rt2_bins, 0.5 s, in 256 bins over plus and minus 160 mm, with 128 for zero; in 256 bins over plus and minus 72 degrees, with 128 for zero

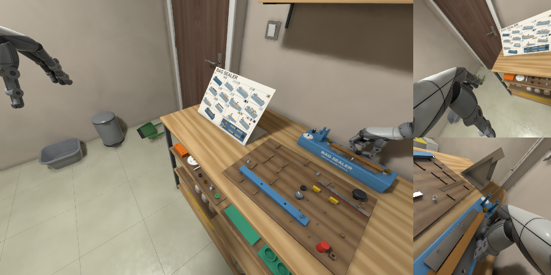R 664 -615 76, 2 2 -100, 72 69 3, 5, tips 17 34 122, 19 65 123, 7 47 79, -11 44 70. L 472 398 414, 0 0 -100, -100 0 0, 104, tips 9 10 133, 25 -112 135, 6 -113 135, -11 -113 131. Base. Camera 139 4 570, 76 5 -65, 6 -100 0

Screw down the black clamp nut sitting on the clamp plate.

0 127 127 128 127 128 69 255 128 125 129 127 131 129 128 128 126 128 129 125 128 128 128 128 128 128 0 128 128 128 128 128 128 128 128 128 128 128 128 128 128 128
